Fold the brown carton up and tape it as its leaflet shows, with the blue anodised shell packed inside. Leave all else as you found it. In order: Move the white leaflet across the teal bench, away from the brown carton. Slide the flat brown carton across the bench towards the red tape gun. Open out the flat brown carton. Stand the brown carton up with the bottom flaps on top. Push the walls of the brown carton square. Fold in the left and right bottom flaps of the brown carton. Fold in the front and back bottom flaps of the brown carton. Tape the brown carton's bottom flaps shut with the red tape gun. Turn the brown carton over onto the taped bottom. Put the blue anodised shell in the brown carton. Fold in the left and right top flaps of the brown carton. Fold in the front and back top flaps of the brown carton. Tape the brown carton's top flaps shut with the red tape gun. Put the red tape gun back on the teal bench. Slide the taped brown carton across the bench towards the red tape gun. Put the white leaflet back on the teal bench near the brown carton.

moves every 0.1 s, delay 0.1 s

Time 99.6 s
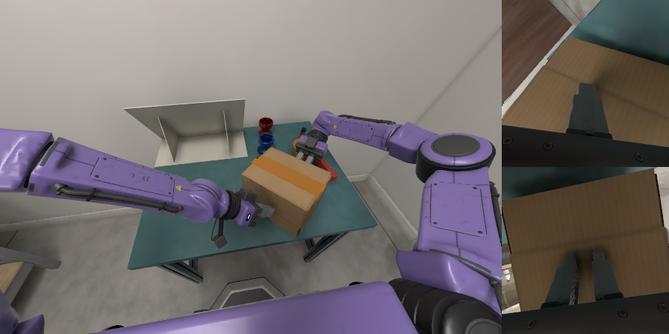C550 R538610338447537424577484439021e596561307 L514612304576563517449541575000e410525274 E492550

R494480496455509468500 L497479505501502499500
R494489496449514465500 L497487506501502499500
R494496495446519463500 L498493506501503499500
R494499495446524462500 L498496506501503499500
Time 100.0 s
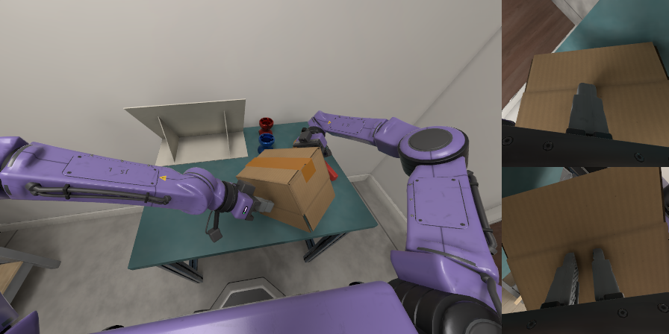C550 R536604337445512417550426456021e590562310 L513607305576563515451541577000e399534275 E492550

R495499497449527460500 L497497506
R496500498453529457500 L496498506501502499500
R496500499457529453500 L496498505501502499500
R496500499460528451500 L497499504501503499500e489520504
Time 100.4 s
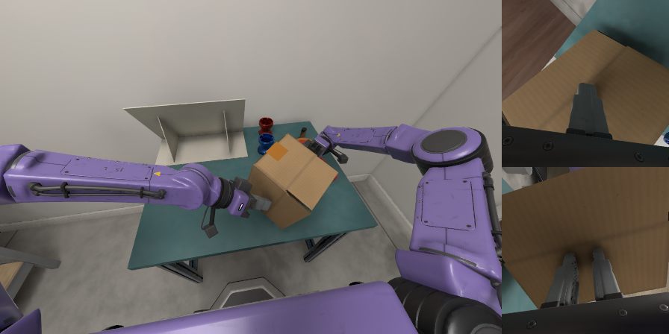C550 R536604337425501434504400495021e595560306 L511606306577563513454541578000e395539276 E492550

R496500499462524448500 L497499505e491518503
R496501498463520448500 L497499505501502499500e492516502
R496501498464514449500 L497499505501502499500e494513501
R496502497464510452500 L497500505501503499500
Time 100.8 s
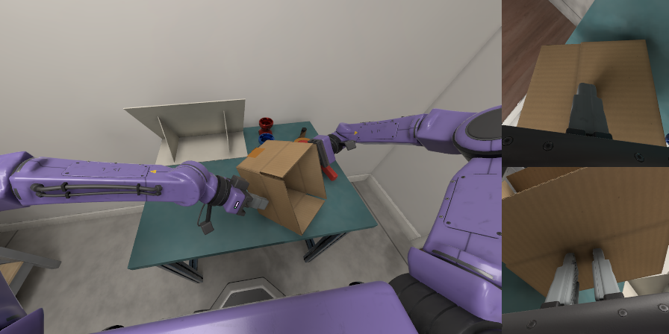C550 R535604337417528452448430549021e594539298 L509606306577563510457541580000e390547276 E492550

R496507498465506457500 L498506505
R496515498466503463500 L498513505500502500500
R496525498471501472500e467511522 L499523504
R496533497477501480500 L500531504
